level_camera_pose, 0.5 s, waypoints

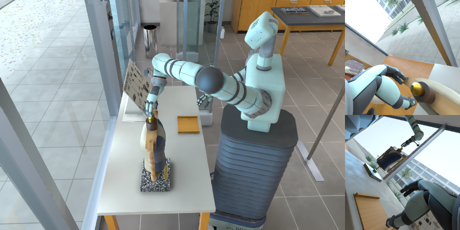R 186 1021 1323, -53 77 -37, -63 -64 -44, 64, tips 13 1 105, 20 78 105, 5 78 105. L -90 681 844, 0 100 0, 33 0 95, 43, tips 13 -11 105, 21 -67 105, 5 -67 106. Base. Camera 1142, -1 64 77, 100 1 0
R547755581447577463437436456064t500500500i500500500m500500500 L478670461500600500533500595043t500500500i500500500m500500500 B500500500

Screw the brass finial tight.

R547755581447577463437436456065m500501500 L494658456500600499532500595043
